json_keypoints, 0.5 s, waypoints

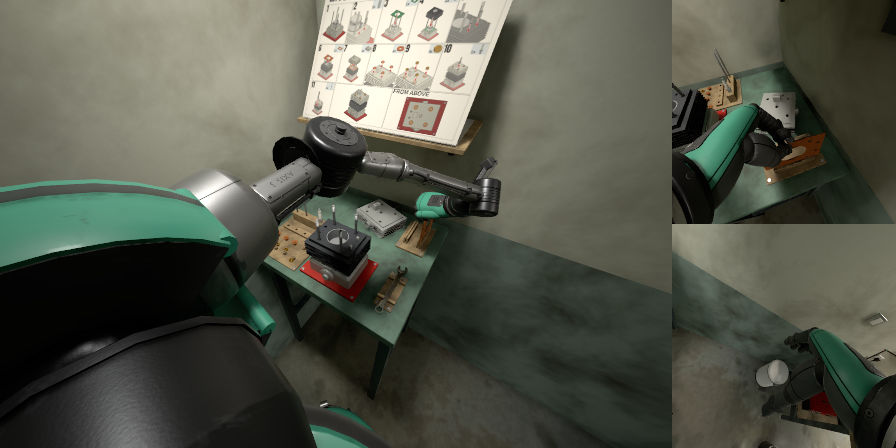R 378 -440 403, 0 0 -100, 100 0 0, 96, tips 15 -12 123, 21 106 124, 4 106 125, -13 107 122, -28 104 102. L 642 238 121, 49 9 -87, 17 -99 0, 0, tips 15 -42 123, 24 -52 125, 7 -52 124, -10 -40 59, -21 -40 54. Base. Head 45 39. Camera 85 60 554, 51 54 -66, 70 -71 -4
{"right": {"points": [377.8, -440.3, 523.4, 319.7, -440.3, 403.4, 435.7, -440.2, 403.3], "thumb": [14.9, -12.0, 123.1], "index": [21.1, 105.6, 124.2], "middle": [3.9, 106.3, 125.3], "ring": [-12.6, 106.7, 121.6], "little": [-28.2, 104.4, 102.2]}, "left": {"points": [583.8, 227.8, 225.0, 643.7, 228.2, 120.6, 640.4, 247.9, 120.7], "thumb": [14.7, -42.3, 123.5], "index": [23.7, -51.9, 125.5], "middle": [6.7, -52.2, 124.4], "ring": [-9.7, -40.0, 59.4], "little": [-21.3, -39.9, 53.9]}, "base": [0.0, 0.0, 0.000], "head": [0.781, 0.687]}

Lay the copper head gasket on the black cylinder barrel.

{"right": {"points": [377.6, -440.4, 523.3, 319.6, -440.4, 403.3, 435.6, -440.4, 403.3]}, "left": {"points": [584.0, 227.6, 232.2, 644.0, 227.9, 127.8, 640.8, 247.7, 127.9], "thumb": [21.7, -83.4, 95.7], "index": [17.1, -27.8, 112.4], "middle": [4.2, -32.1, 111.3], "ring": [-10.6, -42.4, 55.9], "little": [-21.3, -40.9, 51.9]}, "base": [0.1, 0.0, 0.000], "head": [0.783, 0.686]}
